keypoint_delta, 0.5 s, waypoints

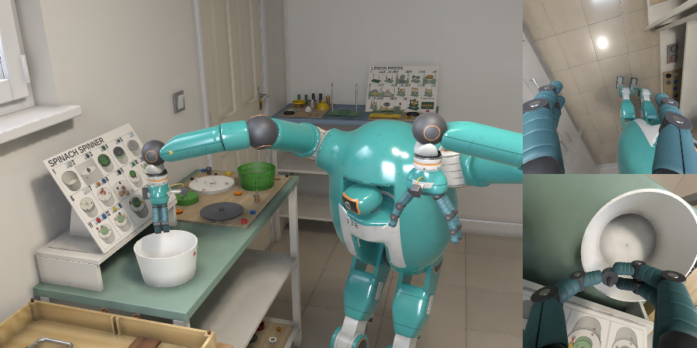R -321 652 1414, -2 100 0, 15 0 -99, 13, tips 0 -17 130, 12 12 130, -12 14 131. L 345 540 1114, 0 100 0, -81 0 59, 126, tips 0 75 145, 12 -74 147, -12 -74 147. Base. Camera 775, -2 33 94, 100 5 0

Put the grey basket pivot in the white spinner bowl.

R491512449502500484500500511t500505498i500496498m500492495 L500501500500499500500499500 B500500500
